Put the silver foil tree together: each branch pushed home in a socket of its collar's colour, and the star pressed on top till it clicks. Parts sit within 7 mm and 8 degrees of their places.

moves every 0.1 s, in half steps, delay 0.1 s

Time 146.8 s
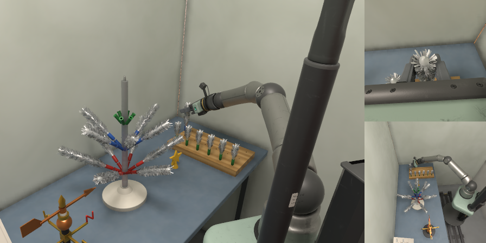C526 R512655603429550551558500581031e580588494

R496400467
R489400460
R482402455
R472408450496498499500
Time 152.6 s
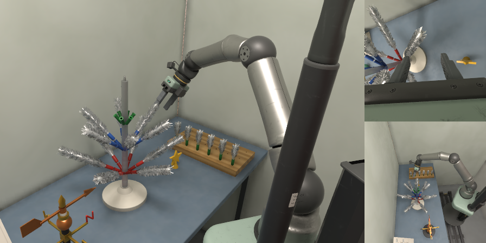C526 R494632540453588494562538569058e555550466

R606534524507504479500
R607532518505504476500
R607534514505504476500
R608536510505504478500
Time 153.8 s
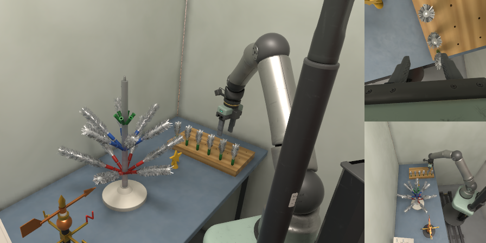C526 R563662541498600500577501564058e564549467

R560570492
R535572494
R516566498
R504560499
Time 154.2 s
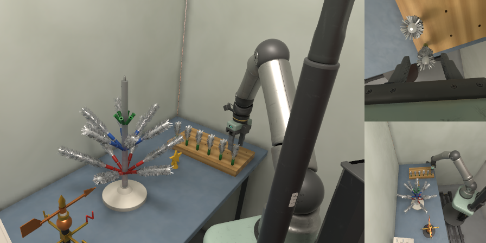C526 R570675540499600501577500564058e566555474

R500548500
R500536500
R500520500
hold
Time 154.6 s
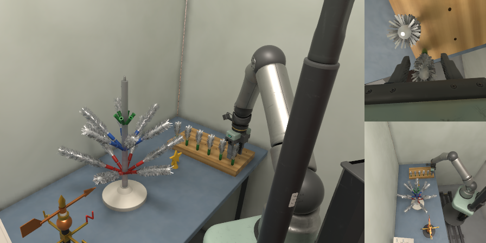C526 R570683540500600501577500564058e566559478

hold
hold
R498500500500500500470
hold
R500500500
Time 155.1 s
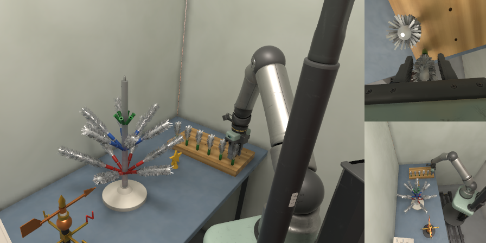C526 R570683540499600501577500564031e566559478

hold
hold
R500500500500500500497
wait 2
R500478500
R500452500
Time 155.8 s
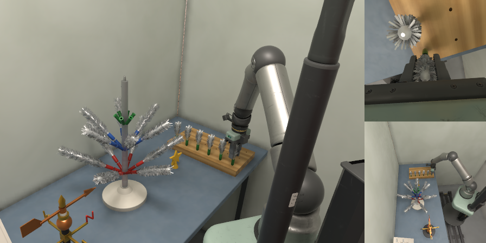C526 R570682540499600500577500564030e566558477

R500432500
R496422498
R483410492
R468406484
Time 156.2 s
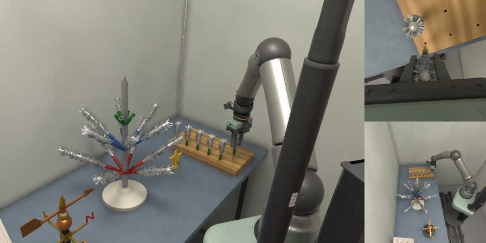C526 R568664539499600501577500564030e566549468

R451412475500502502500
R437422470503502504500
R428432464507502509500
R423438460508504513500
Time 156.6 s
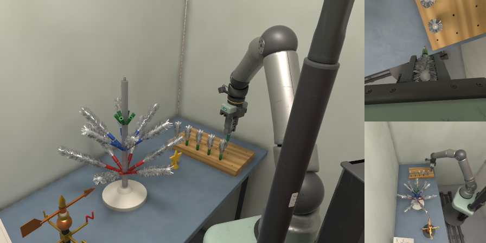C526 R553645532494600505578501562030e564539455

R421442458510506517500
R419446453512508520500
R418448451512508518500
R420448451510508517500
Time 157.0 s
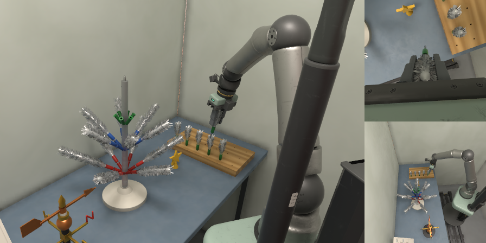C526 R537634523483598514581506559030e565531439

R420450449510508517500
R422450448510508517500
R422448446510508517500
R425450444508510517500
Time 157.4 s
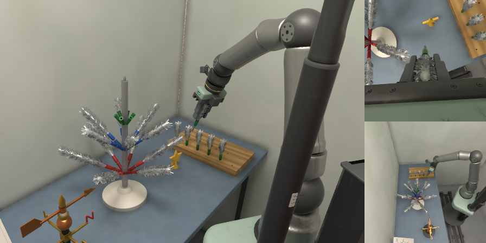C526 R519623511472593523583512554030e568526425

R425450442508510517500
R425450442508510517500
R427450440506510515500
R427452438506510515500
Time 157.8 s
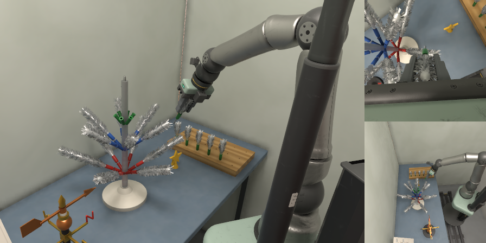C526 R502612498463588531586519548030e572524413

R428452436506512515500
R430454434504512515500
R434456437502510512500
R439460440503510510500
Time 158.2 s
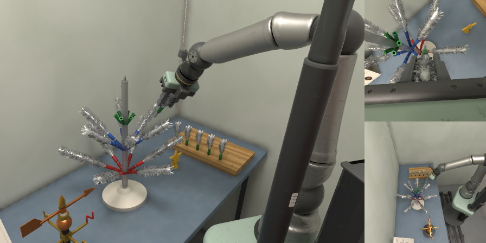C526 R485600483457582538587527541030e576523406

R445466442501508508500
R452474449501504506500
R462492469
R472506484
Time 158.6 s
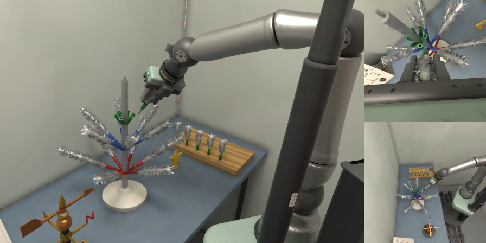C526 R475596474455580540587530538030e576523404

R480516499
R485518506
R493512505
R498504502
